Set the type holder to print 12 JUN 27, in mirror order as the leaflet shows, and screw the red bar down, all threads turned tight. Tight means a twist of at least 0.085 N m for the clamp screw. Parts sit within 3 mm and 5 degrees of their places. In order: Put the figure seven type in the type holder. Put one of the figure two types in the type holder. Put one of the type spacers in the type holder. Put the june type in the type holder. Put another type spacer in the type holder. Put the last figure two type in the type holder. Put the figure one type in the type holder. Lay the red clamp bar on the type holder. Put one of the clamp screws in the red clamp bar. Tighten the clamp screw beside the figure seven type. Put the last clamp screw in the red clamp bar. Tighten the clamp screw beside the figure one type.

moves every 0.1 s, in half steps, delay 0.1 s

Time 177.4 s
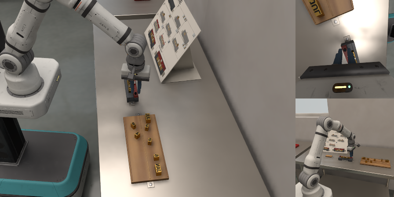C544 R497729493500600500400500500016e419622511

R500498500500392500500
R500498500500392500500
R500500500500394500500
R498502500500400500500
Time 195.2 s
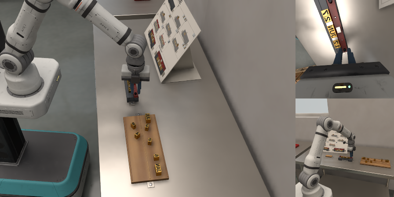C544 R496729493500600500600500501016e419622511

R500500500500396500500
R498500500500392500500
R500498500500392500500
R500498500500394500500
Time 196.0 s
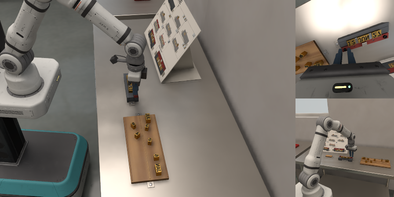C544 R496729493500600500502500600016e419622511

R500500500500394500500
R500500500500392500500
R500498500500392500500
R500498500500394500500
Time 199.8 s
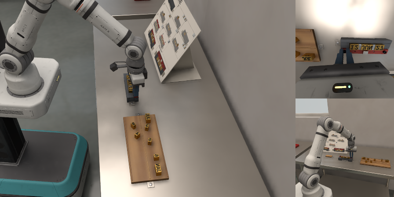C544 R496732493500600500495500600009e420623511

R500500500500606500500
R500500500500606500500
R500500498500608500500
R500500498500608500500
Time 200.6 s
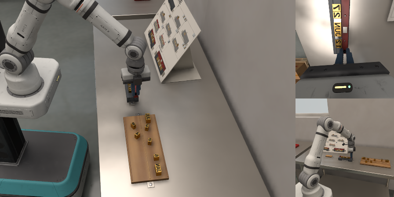C544 R496732493500600500600500505010e420623511

hold
hold
hold
R500498500500500500500
hold
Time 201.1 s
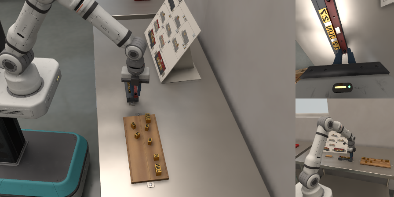C544 R496732493500600500600500495016e420623511

hold
hold
R500488502
R500478502500492500500
R500482500500456500500
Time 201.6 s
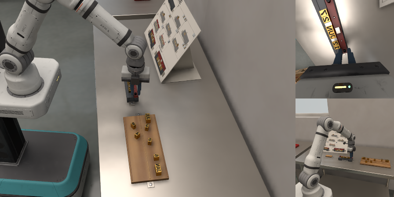C544 R497730493500600500600500496016e420622511

R500494500500416500500
R500500500500398500500
R498498500500394500500
R498498500500392500500
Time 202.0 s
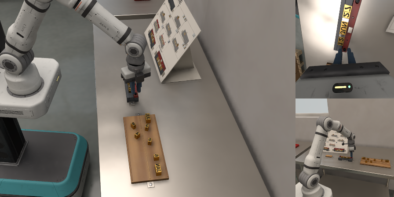C544 R496729493500600500585500553016e419622511

R500500500500392500500
R500500500500394500500
R500500500500394500500
R500500500500392500500
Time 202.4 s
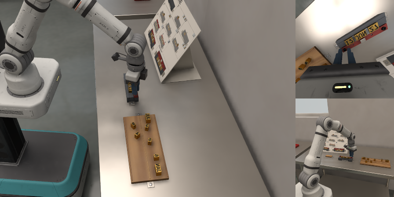C544 R496729493500600500522500598016e419622511

R500500500500392500500
R500500500500394500500
R500498500500394500500
R500498500500392500500
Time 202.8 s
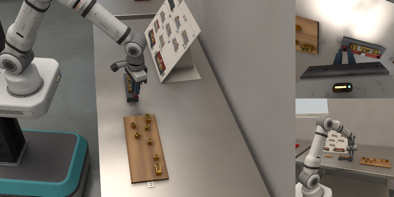C544 R496729493500600500438500578016e419622511

R500500500500392500500
R500500500500392500500
R500500500500394500500
R500500500500394500500
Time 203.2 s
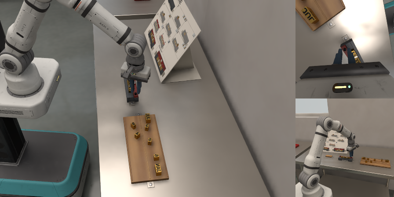C544 R496729493500600500401500510016e419622511

R500500500500392500500
R500500500500392500500
R498498500500394500500
R498498500500394500500
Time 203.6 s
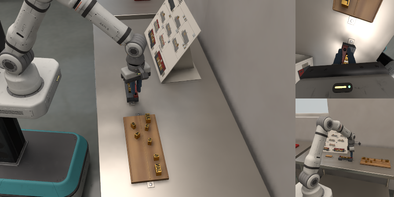C544 R496729493500600500423500436016e419622511

R500502500500400500500
R500512500500436500500
R500520500500476500500
R500516500
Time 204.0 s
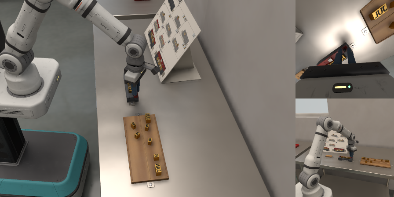C544 R496730493500600500461500408016e419622511

hold
hold
R500500500500500500484
hold
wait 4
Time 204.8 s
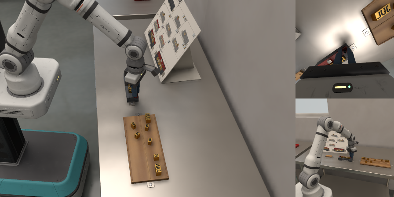C544 R496732493500600500461500408016e420623511

hold
hold
hold
hold
R500498500500544500500
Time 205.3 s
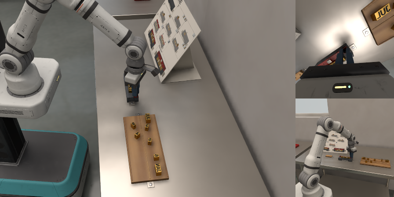C544 R496732493500600500461500408009e420623511

R500498500500588500500
R500498500500606500500
R500498500500608500500
R500498500500608500500
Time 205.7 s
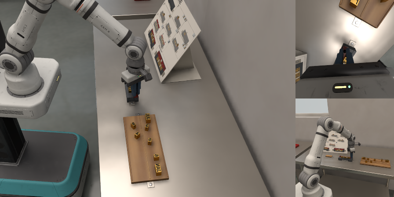C544 R496732493500600500415500447009e420623511

R500498500500606500500
R500498500500606500500
R500498500500608500500
R500498500500608500500
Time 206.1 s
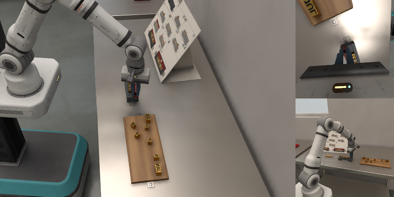C544 R496732493500600500405500532009e420623511

R500498500498606500500
R500498500498606500500
R500498500500608500500
R500498500500608498500
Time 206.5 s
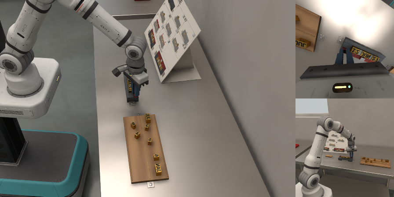C544 R496732493500600500457500590009e420623511

R500498500500608500500
R500498500500606500500
R500498500500606500500
R500498500500608500500
